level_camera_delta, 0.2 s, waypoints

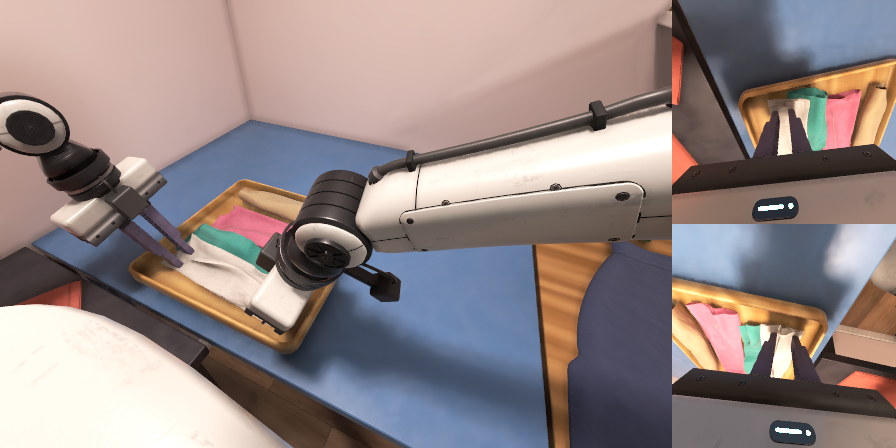R -96 371 239, -38 88 28, -42 11 -90, 27. L -280 372 332, 24 96 11, 42 -21 88, 17. Base. Head 32 42. Camera 398, 0 67 74, 100 0 0

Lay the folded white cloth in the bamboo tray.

R500502500500500500504 L500503500500500500506 B500500500
